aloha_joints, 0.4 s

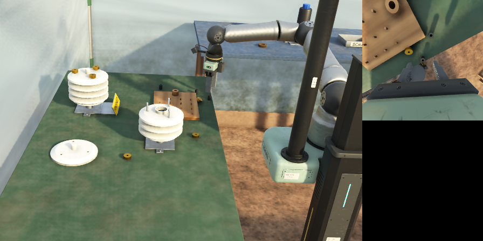R joints 3 72 87 99 -73 84 31, 405 383 60, 0 0 -100, 91 -42 0, 54. Torso joints 495. Base. Camera -1235 608 774, 88 -6 -47, -3 -100 6
[0.045, 1.264, 1.518, 1.736, -1.273, 1.469, 0.532, 0.49, 0.495, 0.000, 0.000, 0.000]

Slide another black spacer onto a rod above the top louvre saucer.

[0.043, 1.265, 1.509, 1.735, -1.280, 1.464, 0.533, 0.49, 0.495, 0.000, 0.000, 0.000]
